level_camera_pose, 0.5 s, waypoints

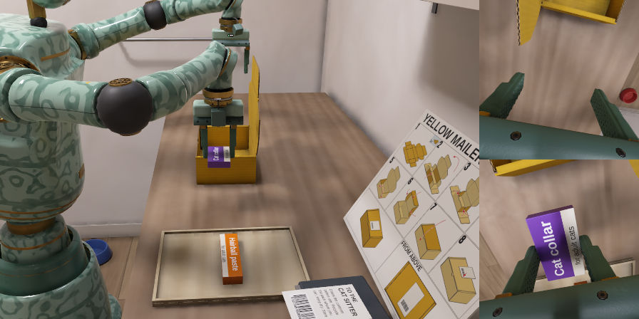R -45 409 980, 0 100 -2, 100 0 5, 51. L -26 307 1412, -1 100 1, -100 -1 -4, 85. Base. Camera 542, 0 40 92, 100 -1 0
R489602495500600498600500505051 L493577603499600501400499496085 B500500500

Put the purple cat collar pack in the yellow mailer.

R487605544501600498600499506048
